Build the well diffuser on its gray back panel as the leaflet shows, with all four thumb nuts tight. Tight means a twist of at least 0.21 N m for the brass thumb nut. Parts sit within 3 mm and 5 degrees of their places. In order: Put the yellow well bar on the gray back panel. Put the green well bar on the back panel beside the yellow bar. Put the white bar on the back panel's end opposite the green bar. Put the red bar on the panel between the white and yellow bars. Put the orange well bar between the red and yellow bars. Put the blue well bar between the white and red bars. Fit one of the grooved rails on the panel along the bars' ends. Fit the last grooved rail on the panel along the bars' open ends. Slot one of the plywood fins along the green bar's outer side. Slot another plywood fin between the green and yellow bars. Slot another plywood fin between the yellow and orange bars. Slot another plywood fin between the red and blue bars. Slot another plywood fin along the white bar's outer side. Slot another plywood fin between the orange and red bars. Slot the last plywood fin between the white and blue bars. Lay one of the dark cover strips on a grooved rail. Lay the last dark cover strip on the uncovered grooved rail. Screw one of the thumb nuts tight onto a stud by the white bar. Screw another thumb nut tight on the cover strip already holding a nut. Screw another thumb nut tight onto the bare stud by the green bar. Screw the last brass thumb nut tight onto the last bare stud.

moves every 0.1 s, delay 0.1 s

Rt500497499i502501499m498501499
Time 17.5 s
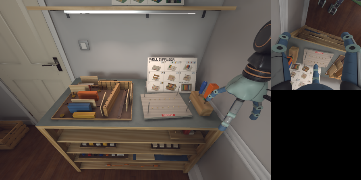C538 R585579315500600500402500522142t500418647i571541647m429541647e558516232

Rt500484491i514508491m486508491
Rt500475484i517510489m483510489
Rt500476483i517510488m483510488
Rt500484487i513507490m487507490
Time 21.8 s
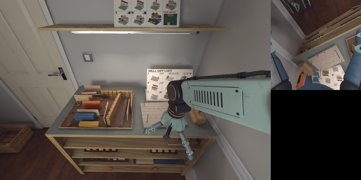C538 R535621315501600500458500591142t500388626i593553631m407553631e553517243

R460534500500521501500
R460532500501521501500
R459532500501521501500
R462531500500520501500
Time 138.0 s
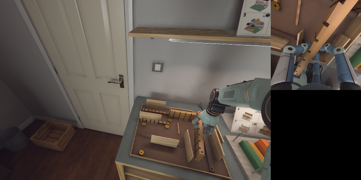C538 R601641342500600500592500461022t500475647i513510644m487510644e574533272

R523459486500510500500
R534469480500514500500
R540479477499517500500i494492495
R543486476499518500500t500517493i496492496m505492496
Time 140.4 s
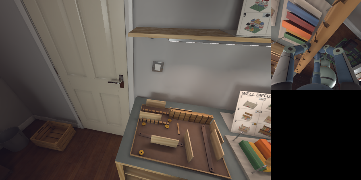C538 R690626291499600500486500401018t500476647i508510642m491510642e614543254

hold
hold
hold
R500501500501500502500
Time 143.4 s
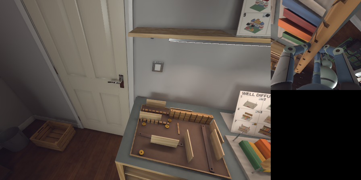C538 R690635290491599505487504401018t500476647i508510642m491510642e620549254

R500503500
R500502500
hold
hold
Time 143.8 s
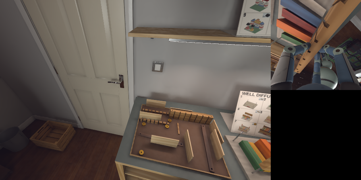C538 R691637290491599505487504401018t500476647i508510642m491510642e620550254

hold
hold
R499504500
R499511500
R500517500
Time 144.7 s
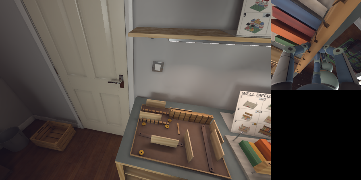C538 R690651290491599505487504401018t500476647i508510642m491510642e623554255

R500517500
R500512500
R500507500
R499505500
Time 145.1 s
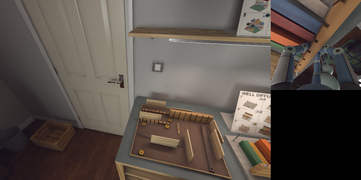C538 R690657290491599505487504401018t500476647i508510642m491510642e624556256

R500504500
R500502500
hold
hold
hold
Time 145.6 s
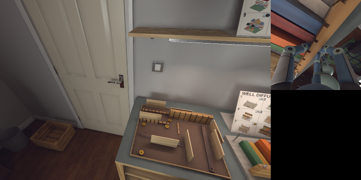C538 R691658290491599505487504401019t500475647i508511642m491511642e625557256

hold
R500501500t500508497i498496498m502496498
Rt500499500i499500500m501500500
Rt500498500i502501500m498501500
Rt500496500i504502501m496502501
Rt500494500i511504502m489504502
Ri515504503m485504503
Rt500499500i513502503m488502503
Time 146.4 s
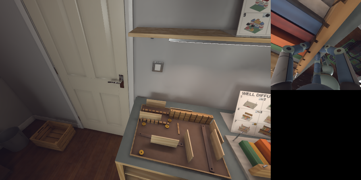C538 R690658290491599505487504401030t500470647i514514643m485514644e625557256

Rm492501502
R500497500i504500502
R500493500m498500501
R500490500
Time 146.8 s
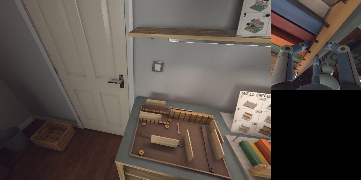C538 R690657290491599505487504401043t500470647i525515646m475515646e624556256

R500488500
R500484500
R500477500
R493476506500494499500
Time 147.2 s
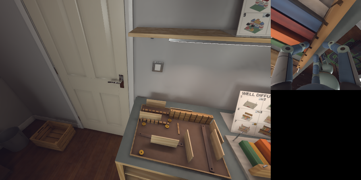C538 R690650291491599505487504401043t500470647i525515647m475515647e622553255

R481482517501484499500
R471488528502476499500
R466493534502471498500
R463498535501468498500
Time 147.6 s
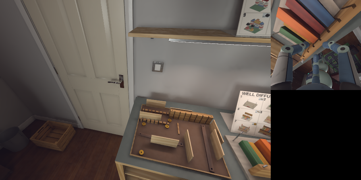C538 R681643299492600505514506401043t500470647i525515647m475515647e614547259

R462500536501467498500
R462500536502468498500
R462500535502468499500
R462500536502467499500
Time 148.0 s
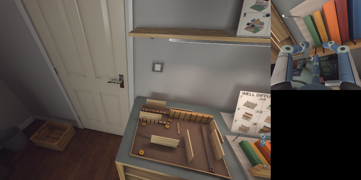C538 R664643315493600503560507420043t500470647i525515647m475515647e605543266

R463501536502468499500
R463501537502469498500
R462501536501468498500
R462500536501468499500
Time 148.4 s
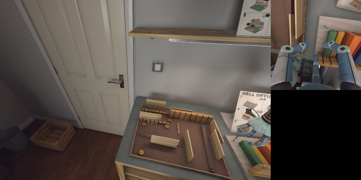C538 R645643333495600502594505465043t500470647i525515647m475515647e597543273

R463501536501468499500
R463501536501468499500
R462501536501468499500
R462501536501468499500
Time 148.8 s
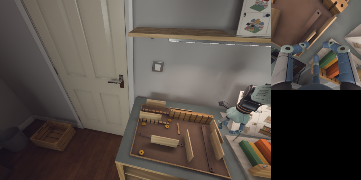C538 R631644347496600501600504508043t500470647i525515647m475515647e589546281

R462501536501468499500
R462501536500468499500
R463501536500468499500
R462501536500467500500
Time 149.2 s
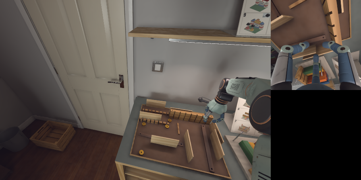C538 R614644363498600499584502555043t500470647i525515647m475515647e582552289

R463502535500468500500
R464503535501470500500
R466504533501472499500
R471505528500475499500
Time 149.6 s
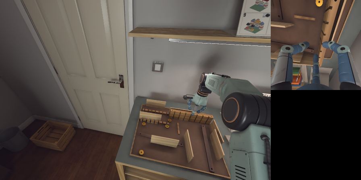C538 R596645380499600499544501590043t500470647i525515647m475515647e575562299

R477506522500480500500
R484507515500486500500
R491508509500492500500
R497507504
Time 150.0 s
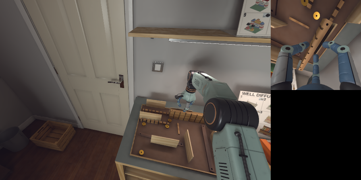C538 R588648387500600498523502597043t500470647i525515647m475515647e572572304

R499503501
R500501500501500500500
hold
hold
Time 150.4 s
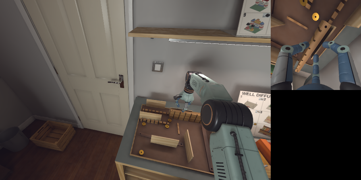C538 R588649387500600499521501598043t500470647i525515647m475515647e572572304

B500499500
B500494500
B500487500
B500480499
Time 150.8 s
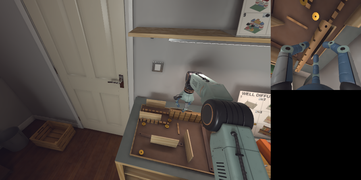C538 R588649387500600499521501598043t500470647i525515647m475515647e573571304

B500474499
B500470499
B500468499
B500467499
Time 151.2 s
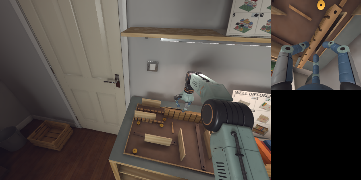C538 R588649387500600499521501598043t500470647i525515647m475515647e572571304

B500467499
B499470499
B499474500
B500479500
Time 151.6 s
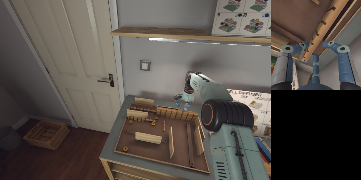C538 R588649387500600499521501598043t500470647i525515647m475515647e572572304

B500485500
B500492499
hold
hold
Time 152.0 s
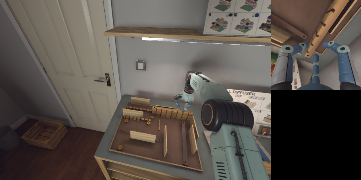C538 R588649388500600499521501598043t500470647i525515647m475515647e571572304

hold
hold
hold
R499507502
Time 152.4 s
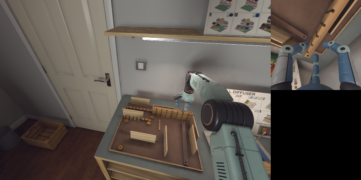C538 R588649387500600499521501598043t500470647i525515647m475515647e572571304

R497514505501500500500
R497519505
R498520504
R499517502
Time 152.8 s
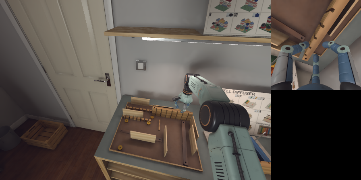C538 R587657389500600499522501598043t500470647i525515647m475515647e571576306

R500512501
R500508500
R500506500
R500504500
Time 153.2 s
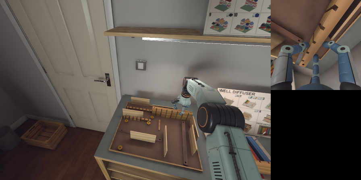C538 R587660390500600500521500598043t500470647i525515647m475515647e571578307

hold
hold
hold
Rt500513500i490494500m510494500
hold
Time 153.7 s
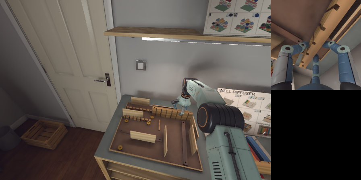C538 R587661390500600500521500598040t500472647i524514647m476514647e571578307

Rt500509500i493495500m508495500
Rt500502497i498497497m502497497
Rt500508494i493493494m507493494
Rt500514492i487490491m512490491
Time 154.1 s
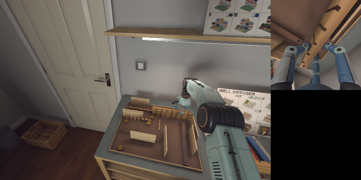C538 R587661390500600499521501598029t500475647i518512646m482512646e571578307

R500498500i489491493m510491493
R500497500t500517493i491491495m509490495
R500496499i495491497m505490497
R499497499i496491497
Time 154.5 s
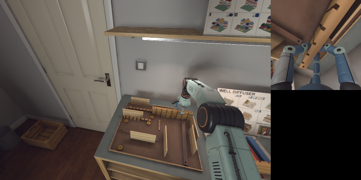C538 R587661389500600500521500598022t500476646i512510643m487511643e571578306

R498497498t500516494i497490497m504489497
R496498497
R495498496t500516493i497489497m503488496
R494499495
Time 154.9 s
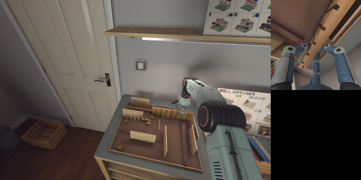C538 R586660388500600500522500598022t500476647i512510644m487510644e571575306

R494499495500501500500i498489497m502488496
R495498495
R496499495i500489497m502489497
R496500495
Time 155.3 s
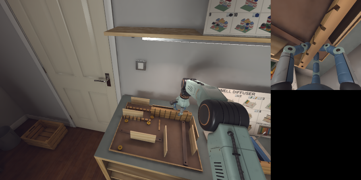C538 R583660386500600500522500597022t500475647i512509644m486509644e569571304

R497500497t500518492i501488497m501489497
R499501499
R500502500
R500502500
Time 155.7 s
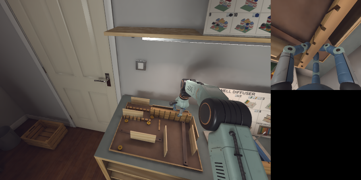C538 R582661385500600500523500597022t500475647i512509644m486509644e569570304

Ri502489498
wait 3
R500500500t500510496i500496499m501496499
Rt500499500i499500500m501500500
Rt500498500i502501500m498501500
Rt500496500i504502500m496502500
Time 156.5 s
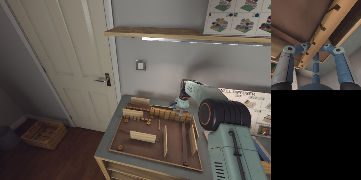C538 R582661385500600500522500597025t500473648i512510644m486510644e569571304

Rt500495499i510504501m491503501
Ri513504502m489504502
Rt500500499i509503502m492503502
Ri505501502m494502502
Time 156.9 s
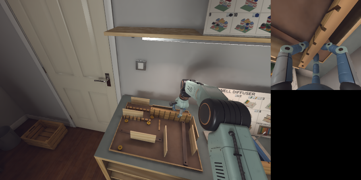C538 R582661385500600500522500597040t500468647i522514645m477513645e569570304

R500498500t500502500m498501501
R500495500
R500492500i501500500
R500490499
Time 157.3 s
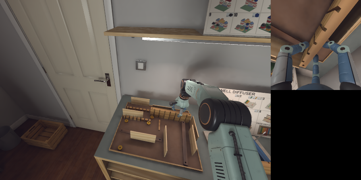C538 R582660385500600500522500597043t500470646i525515647m474515647e569570304

R499488500
R498485500
R492484502500501500500
R481486505
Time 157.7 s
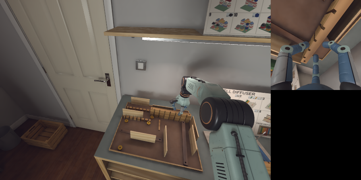C538 R581653386500600500523500597043t500470646i526515646m474515647e568567303

R476490506500501500500
R477493506
R483494504
R489496503500501501500
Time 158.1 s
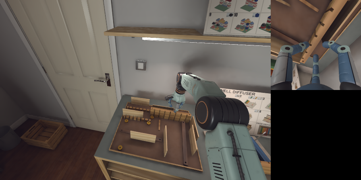C538 R571649388500600500524500597043t500470646i526515646m474515647e564567303

R493497502
R497499500500500500500
hold
hold
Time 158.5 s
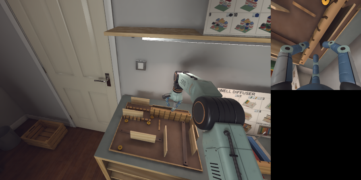C538 R570648388500600500524500597043t500470646i526515646m474515647e563567304

hold
hold
R500507501
R501514502
R501514502
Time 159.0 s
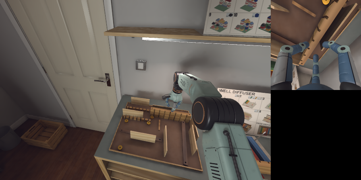C538 R570652389500600500524500597043t500470646i526515646m474515647e563569304

R500510502
hold
R500502500
hold
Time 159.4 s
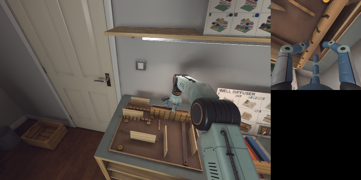C538 R570654389500600500524500597043t500470646i526515646m474515647e563570305

hold
hold
R500505500
R500511499499500500500
R500512499
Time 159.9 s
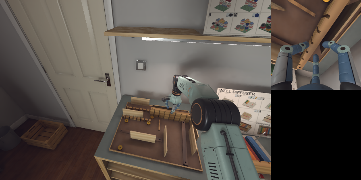C538 R570657389500600499524501597043t500470646i526515646m474515647e563572305

R500510500
R500508500
R500506500
R500503500
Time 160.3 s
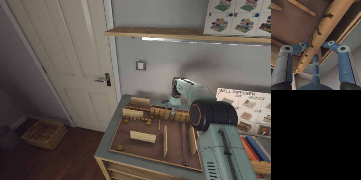C538 R570660389500600499525501597043t500470646i526515646m474515647e563573306

hold
hold
Rt500506500i495497500m505497500
Rt500512500i490494500m510494500
Rt500512500i490494500m511494500
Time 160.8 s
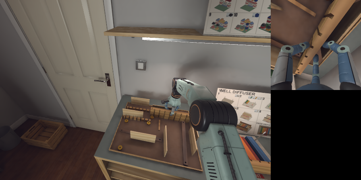C538 R570660389500600499525501597032t500476647i521512647m479513647e563573306

Rt500500499i499500499m501499499
Rt500505496i496496496m505495495
Rt500511493i490492492m510491492
Rt500514494i488491493m512490493
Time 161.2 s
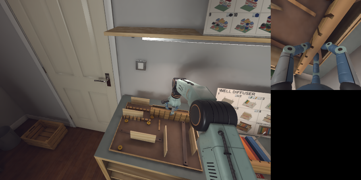C538 R570661389500600499524501597028t500476646i517511644m483511645e563573306

R500495500t500515494i489491495
R500490500t500516494i494491497m507490496
R500486500t500516493i497491498m504490497
R500485500i498490497m503490497
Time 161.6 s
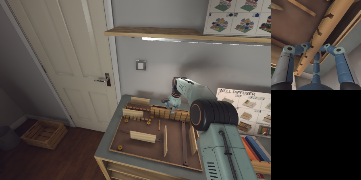C538 R570657389500600499524501597022t500476646i512510643m488510643e563572305

R500478500
R500470500t500515494i498489497m502489497
R500464500
R500463499
